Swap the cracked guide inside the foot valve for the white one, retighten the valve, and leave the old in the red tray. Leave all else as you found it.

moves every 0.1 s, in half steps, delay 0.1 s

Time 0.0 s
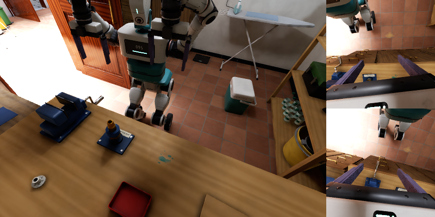C547 R417605423500600500595500470128e385552490 L505591393500600500595500470128e549552447

hold
B502500503
B506500511
B511500523
L502502498 B517501535
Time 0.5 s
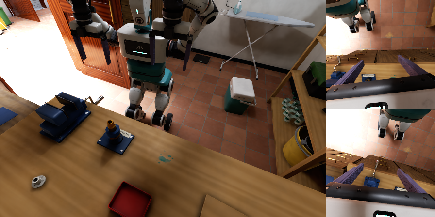C547 R418605420500600500596500472128e385552487 L507591392500600500596500472128e550552447

R502500498 B523501545
B528501554
R502502498 L502500500 B532501562
B535502568
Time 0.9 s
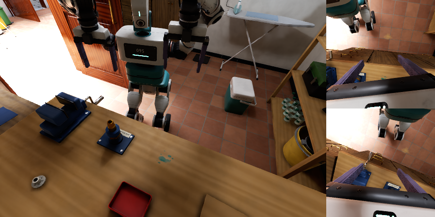C547 R430605403500600500599500486128e387552467 L523591388500600500599500486128e556552448

B537503573
B538503576
B539503578
B539503578
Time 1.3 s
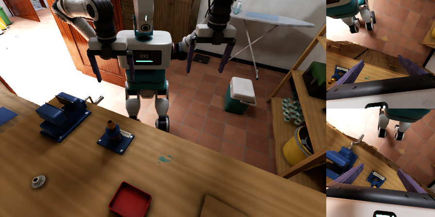C547 R454605380500600500600500509128e397552433 L547591386500600500600500509128e566552452

B538503576
B536502572
B534502566
B530502559
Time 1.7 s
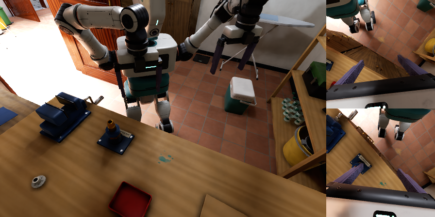C547 R482605362500600500595500531128e415552401 L572591389500600500595500531128e575552458

L500500500 B526502551
B521501542
B515500531
L498500499 B509500519
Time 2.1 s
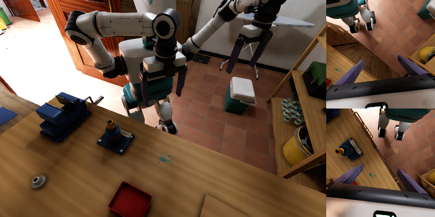C547 R502605354500600500590500544128e432552381 L587592394500600500590500544128e581552463

R497498500 B504500508
R497498500 L498500499
hold
hold
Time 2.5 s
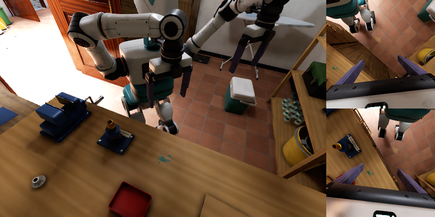C547 R505605353500600500589500547128e436552377 L589592395500600500589500547128e581552464

L500500500
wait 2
E494499
E473497
E441493
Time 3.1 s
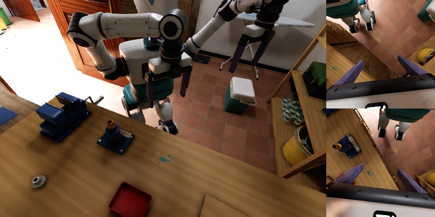C547 R505605353500600500589500547128e435552378 L589592395500600500589500547128e581552464

E408489
E382485
E368483
E369484
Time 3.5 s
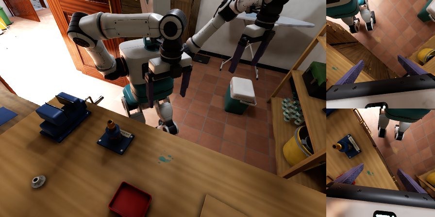C547 R505605353500600500589500547128e435552378 L589592395500600500589500547128e581552464

E386486
E415490
hold
hold
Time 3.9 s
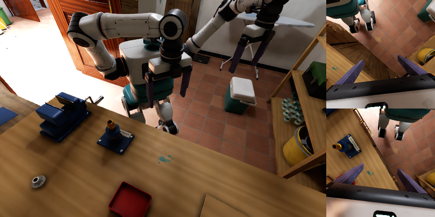C547 R505605353500600500589500547128e435552378 L589592395500600500589500547128e581552464

hold
hold
hold
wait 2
R496500499500522500460
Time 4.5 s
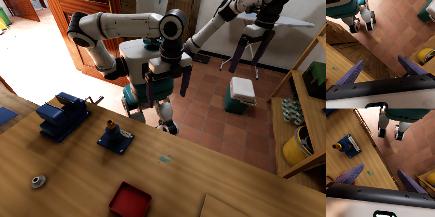C547 R505605353500600500589500547128e435552378 L589592395500600500589500547128e581552464

R489502497500546500460e490500501
R482502494500570500460e482502496
R478502494500590500467e476502496
R471502491500598500500e471504493
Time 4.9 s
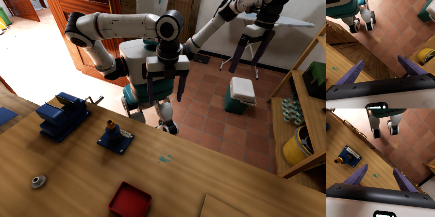C547 R502605353500600500600500508088e433552377 L589592395500600500589500547128e581552464

R464502491500600500500e466508490
R461502487500602500500e461512487
R460504488500602500500e463512491
R458504489500600500500e463510493
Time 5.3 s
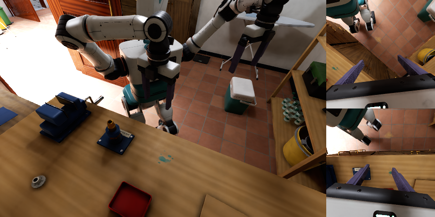C547 R495606350500600500578500437085e426554376 L589592395500600500589500547128e581552464

R458504489500600500500e464510495
R460504488500602500500e464510497
R460504488500602500500e466510497
R458504489500600500500e465514495
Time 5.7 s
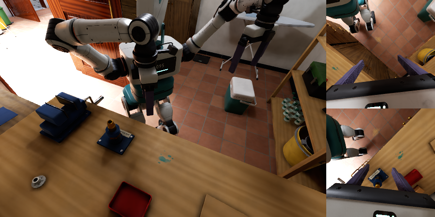C547 R486607348500600500513500401085e418556375 L589592395500600500589500547128e581552464

R457504487500600500500e465518493
R458504489500600500500e468514496
R460504488500600500500e468514498
R460506488502602499500e469518494
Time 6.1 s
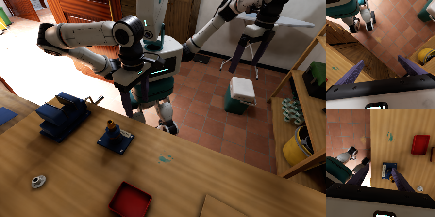C547 R476607345500600499442500419085e410559374 L589592395500600500589500546128e581552464

R460508488502602501500e470516498
R460510488501600502500e470518498
R460510490500600500500e467524494
R460510488500600500500e468522496
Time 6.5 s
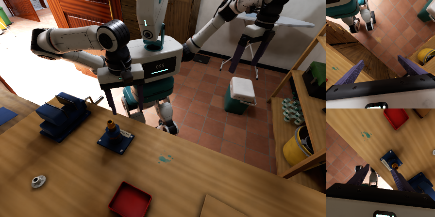C547 R468609343500600500402500481085e403563373 L589592395500600500589500547128e581552464

R460512488501602502500e470522496
R464514489501602502500e472522497
R466516490500600500500e475522498
R471516493501600502500e478518502
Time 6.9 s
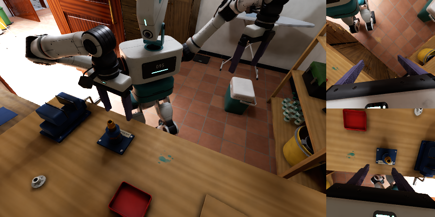C547 R459612340500600500416500554085e396568372 L589592395500600500589500547128e581552464

R478514495501598502500e483518498
R484510494500580500500
R489508497500556500500
R496504499500530500500
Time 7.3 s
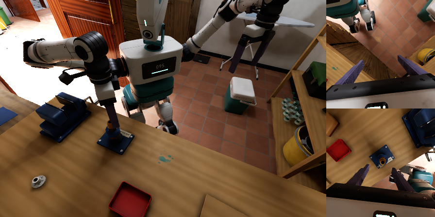C547 R455615339500600500466500594085e392572372 L589592395500600500589500547128e581552464

hold
hold
hold
R489512499501498502493
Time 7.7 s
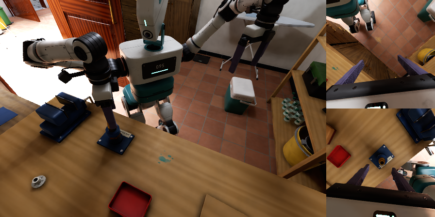C547 R454615339500600500474500596085e391572373 L589592395500600500589500547128e581552464

R479530497500496500500e478530494
R477556498500494500500e470548487
R483574498500492500500
R494576500500492500500
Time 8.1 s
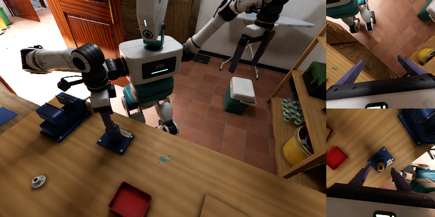C547 R450624339500600500471500596078e387578372 L589592395500600500589500547128e581552464

R498568501500492500500
R500550500500492500500
R500530500
R501514502500498500500
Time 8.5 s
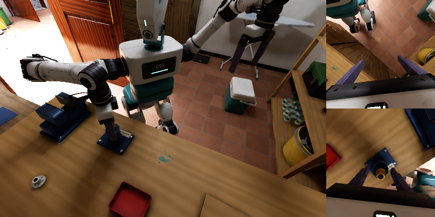C547 R450637339500600500465500594078e384585370 L589592395500600500589500547128e581552464

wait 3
R500500500500500500460
R500500500500500500460
R500500500500500500460
hold
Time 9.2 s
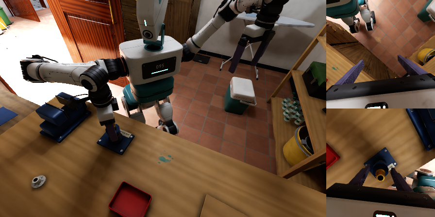C547 R450638339500600500465500594078e383586370 L589592395500600500589500547128e581552464

R500500500500500500460
R500500500500500500460
R500500500500500500490
R500500500500500500490
R500500500500476500490
R500498500500434500500
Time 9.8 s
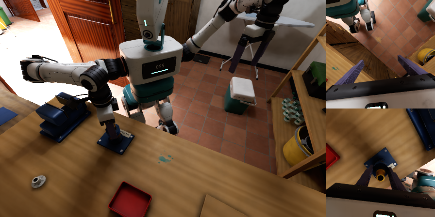C547 R450638339500600500465500594055e383586370 L589592395500600500589500547128e581552464

R500498500500402500500e501506496
R500498500500392500500
R500498500500392500500
R500498500500392500500e501506496
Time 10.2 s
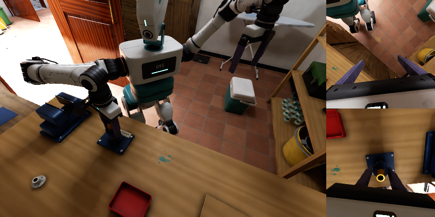C547 R450638339500600500416500555055e383588369 L589592395500600500589500547128e581552464

R500498500500392500500
R500498500500392500500
R500498500500392500500e499506498
R500498500500392500500
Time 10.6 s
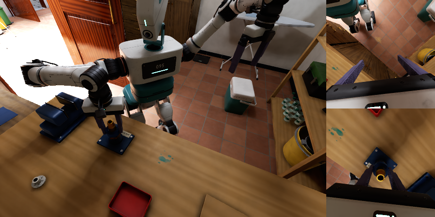C547 R450638339500600500403500477055e383590368 L589592395500600500589500547128e581552464

R500498500500392500500
R500498500500392500500
R499498498500392500500e499502498
R499496498500392500500
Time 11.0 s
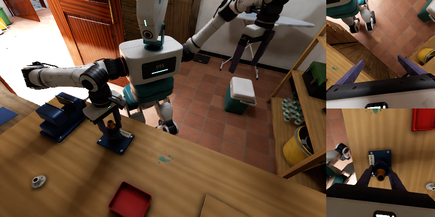C547 R450638339500600500449500414055e384592367 L589592395500600500589500547128e581552464

R499496498500392500500
R499496498500392500500
R499496498500392500500e499504498
R499496498500392500500
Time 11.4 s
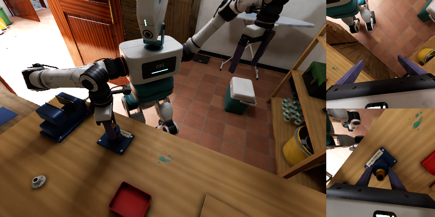C547 R450638339500600500528500404055e384593366 L589592395500600500589500547128e581552464

R499496498500392500500
R499496498500392500500e501504498
R499496498500392500500
R499496498500392500500
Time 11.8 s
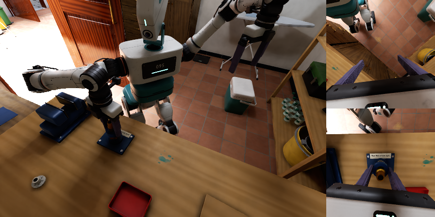C547 R450638339500600500589500454055e384594365 L589592395500600500589500547128e581552464

R499496498500392500500e501502498
R499496498500392500500
R499496498500392500500
R499496498500392500500
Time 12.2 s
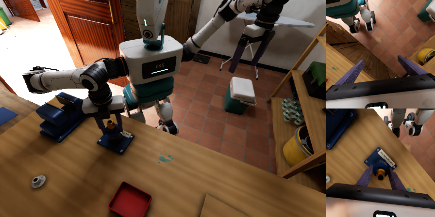C547 R450638339500600500595500533055e384595365 L589592395500600500589500546128e581552464

R499496498500418500500e502498499
R499496498500460500500
hold
hold
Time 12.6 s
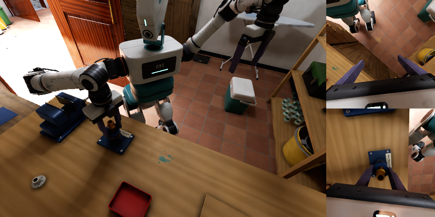C547 R450638339500600500561500579055e384596364 L589592395500600500589500547128e581552464

R499496498500500500511
hold
R499496498500502500500
hold
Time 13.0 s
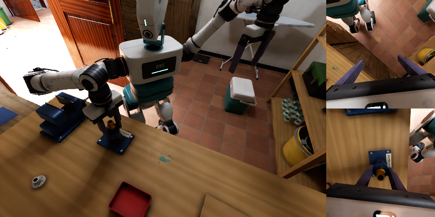C547 R450638339500600500560500580055e384596364 L589592395500600500589500547128e581552464

hold
hold
R500500500500508500500
R500500500500544500500
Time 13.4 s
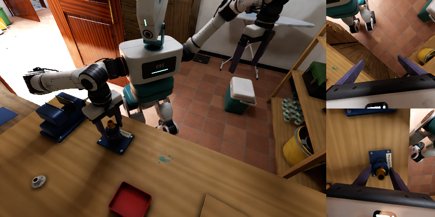C547 R450637338500600500561500579066e384596364 L589592395500600500589500547128e581552464

R500500500500584500500
R500500500500604500500
R500500500500608500500e499490504
R500500500500608500500
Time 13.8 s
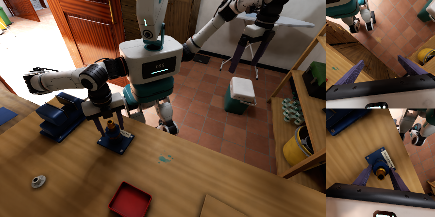C547 R450637338500600500592500538066e384596364 L589592395500600500589500547128e581552464

R501500502500608500500
R501502502502606499500
R500502500500606500500e497492505
R500500500500608500500
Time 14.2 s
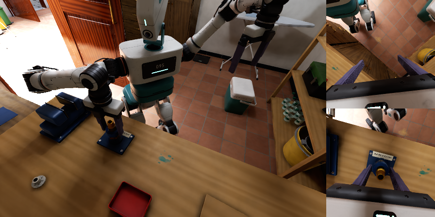C547 R450637339500600500592500460066e384594365 L589592395500600500589500547128e581552464

R500498500500608500500
R500500500500608500500e498490507
R500500500500606500500
R500500500500606500500
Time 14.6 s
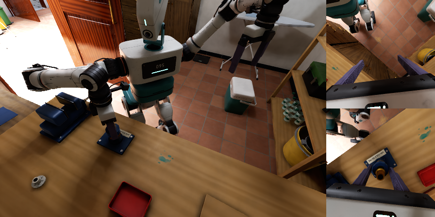C547 R450637339500600500534500406066e384592366 L589592395500600500588500547128e581552464

R500500500500608500500
R500500500500608500500e497492505
R500500500500606500500
R500500500498606501500
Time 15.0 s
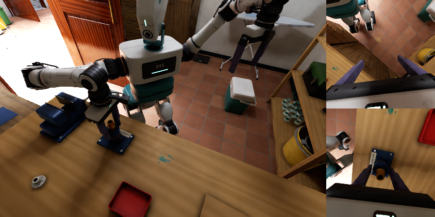C547 R450637339500600501456500410066e384591367 L589592395500600500589500546128e581552464

R500502500500608500500e498492507
R500500500500608500500
R500500500500608500500
R500500500500608500500
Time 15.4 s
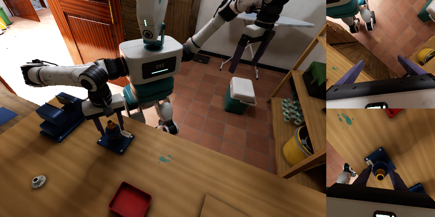C547 R450637339500600500405500470066e383589368 L589592395500600500589500547128e581552464

R500500500500606500500e500488506
R500500500500606500500
R500500500500608500500
R500500500500608500500e502488506
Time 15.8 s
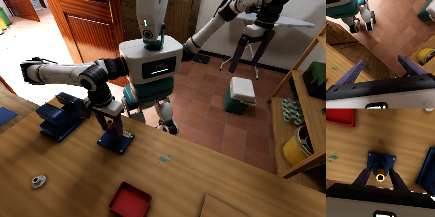C547 R450637339500600500412500548066e383588369 L589592395500600500589500546128e581552464

R500500500501600502500
R501500502500562500500
R500500500500522500500
hold
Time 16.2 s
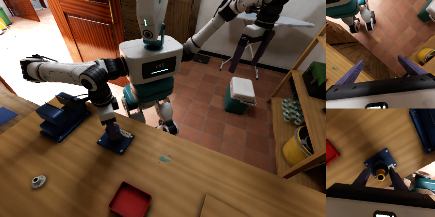C547 R450637339500600500461500592066e383586370 L589592395500600500589500547128e581552464

R500500500500500500460
R500500500500500500460
R500500500500500500460
R500500500500498500460
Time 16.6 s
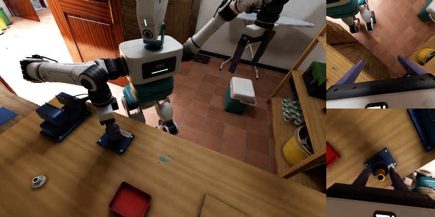C547 R450637339500600500462500593063e383586370 L589592395500600500589500547128e581552464

R500500500500498500490
R500500500500500500490
R500500500500492500490
R500500500500454500500
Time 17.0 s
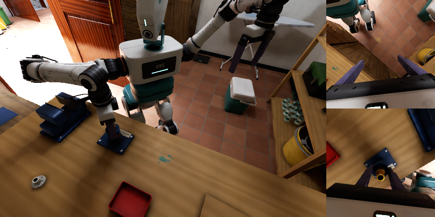C547 R450637339500600500462500592055e383586370 L589592395500600500589500547128e581552464

R500500500500412500500
R500500500500394500500e501506496
R500500500500390500500
R500500500500388500500
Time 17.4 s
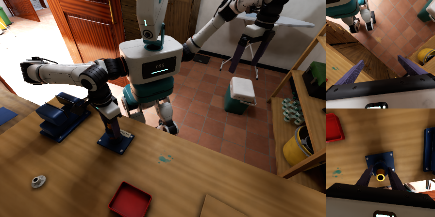C547 R450637339500600500420500560055e383587369 L589592395500600500589500547128e581552464

R500498500500388500500e499508496
R500498500500390500500
R500498500500390500500
R500498500500388500500e499506498
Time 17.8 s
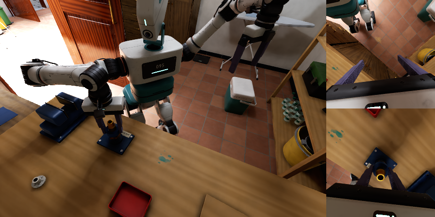C547 R450637339500600500402500481055e384589368 L589592395500600500589500547128e581552464

R500498500500388500500
R498498501500388500500
R498498501500388500500
R498498501500390500500e499504498
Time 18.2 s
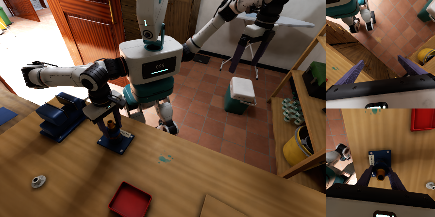C547 R450637339500600500449500414055e384591367 L589592395500600500589500547128e581552464

R498498501500390500500
R498498499500388500500
R498498499500388500500e501504498
R498496499500390500500
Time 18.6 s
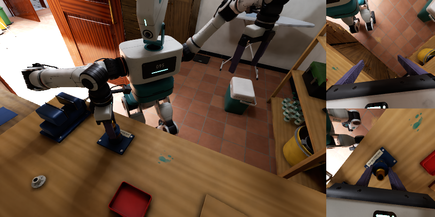C547 R450637339500600500529500404055e384593366 L589592395500600500589500547128e581552464

R498496499500398500500
R499496498500434500500
hold
hold
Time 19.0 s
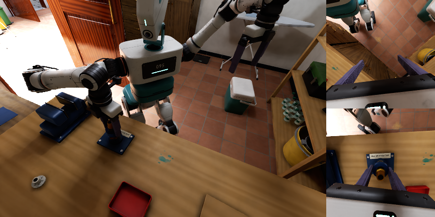C547 R450637339500600500583500445055e384594365 L589592395500600500589500547128e581552464

hold
R499498498500500500511
hold
hold
hold
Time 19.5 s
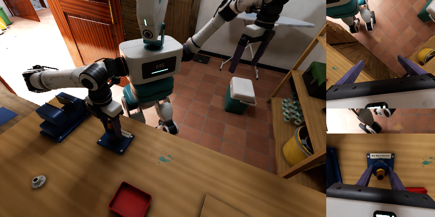C547 R450637339500600500585500447064e384594365 L589592395500600500589500547128e581552464

R500498500
hold
R500500500500524500500
R500500500500564500500e499492504
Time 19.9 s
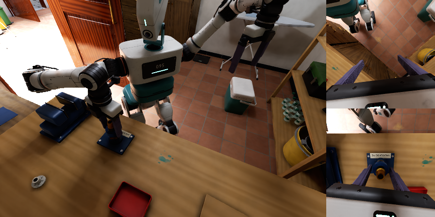C547 R450637339500600500583500445066e384594365 L589592395500600500589500547128e581552464

R500500500500592500500
R501500502500600500500
R500502500500602500500
R500502500500602500500e498490507
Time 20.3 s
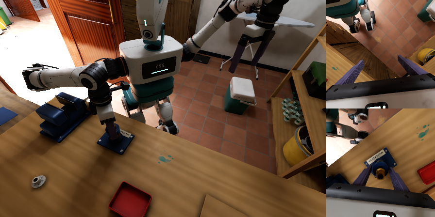C547 R450637339500600500531500405066e384593366 L589592395500600500589500547128e581552464

R500500500500602500500
R500498500500600500500
R500500500500600500500
R500502500500602500500e497492505
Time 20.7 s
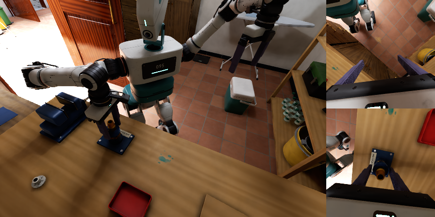C547 R450637339500600500457500410066e384591367 L589592395500600500589500547128e581552464

R500502500500602500500
R500500500500600500500
R500500500500600500500e498492507
R500500500500602500500
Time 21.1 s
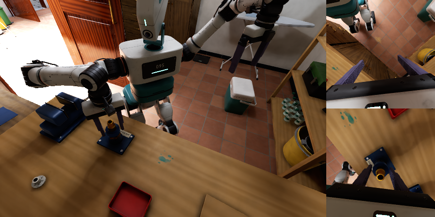C547 R450637339500600500407500464066e384590367 L589592395500600500589500547128e581552464

R500500500500602500500
R500500500500602500500e499490504
R500500500500602500500
R500500500500600500500
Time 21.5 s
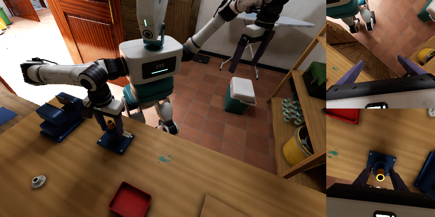C547 R450637339500600500408500539066e383588369 L589592395500600500589500546128e581552464

R500502500500600500500e502490506
R500500500500602500500
R500498500500602500500
R500500500500602500500e502488506
